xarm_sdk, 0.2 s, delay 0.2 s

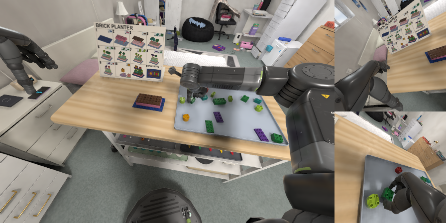R 573 -251 24, 0 0 -100, 61 -80 0, 20, tips 15 22 124, 15 71 126, 6 43 74, -10 40 66, -21 39 60. L 497 260 262, 0 -1 -100, -100 0 0, 96, tips 15 12 123, 21 -106 124, 4 -106 125, -13 -107 122, -28 -104 102. Base. Head -11 40. Camera 165 -17 447, 62 -15 -77, -20 -98 4
right.set_servo_cartesian([573.3, -251.0, 24.5, -180.0, -0.1, 37.3])
right.set_gripper_position(181)
right.move_thumb(15.1, 21.9, 124.3)
right.move_index(15.0, 71.5, 125.5)
right.move_middle(6.3, 43.2, 74.2)
right.move_ring(-10.1, 39.9, 66.0)
right.move_little(-21.2, 38.7, 59.7)
left.set_servo_cartesian([496.6, 259.8, 262.3, 179.9, -0.3, -89.9])
left.set_gripper_position(850)
left.move_thumb(15.1, 12.0, 123.1)
left.move_index(21.1, -105.7, 124.2)
left.move_middle(4.0, -106.2, 125.3)
left.move_ring(-12.5, -106.9, 121.5)
left.move_little(-28.1, -104.4, 102.2)
base.move(0.0, 0.0, 0.0)
head.move(-11.5, 40.2)

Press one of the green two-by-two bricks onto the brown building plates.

right.set_servo_cartesian([573.4, -251.2, 24.5, -180.0, -0.1, 37.3])
right.set_gripper_position(6)
right.move_thumb(15.7, 37.3, 121.0)
right.move_index(17.0, 54.0, 121.4)
right.move_middle(6.3, 43.2, 72.8)
right.move_ring(-10.2, 40.2, 65.2)
right.move_little(-21.0, 39.2, 58.8)
left.set_servo_cartesian([496.7, 259.7, 262.2, 179.9, -0.3, -89.9])
head.move(-11.3, 40.1)
